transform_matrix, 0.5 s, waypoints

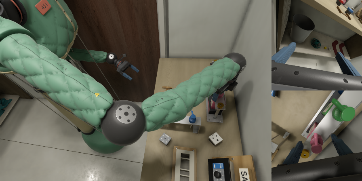R 893 -193 954, 0 0 -100, 72 69 0, 77. L 397 129 756, 79 -43 -44, -31 -89 33, 110. Base. Camera 640 -683 1693, -19 57 -80, 98 8 -17
right matrix: -0.695 0.719 -0.003 0.893 0.719 0.695 0.001 -0.193 0.002 -0.001 -1.000 0.954; gripper: 0.077
left matrix: 0.536 -0.309 0.786 0.397 0.119 -0.894 -0.432 0.129 0.836 0.325 -0.442 0.756; gripper: 0.110
base: 0.000 0.000 0.000

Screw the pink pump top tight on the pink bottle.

right matrix: -0.695 0.719 -0.004 0.893 0.719 0.695 0.002 -0.192 0.004 -0.001 -1.000 0.954; gripper: 0.025
left matrix: 0.536 -0.309 0.786 0.397 0.119 -0.894 -0.432 0.129 0.836 0.325 -0.443 0.756
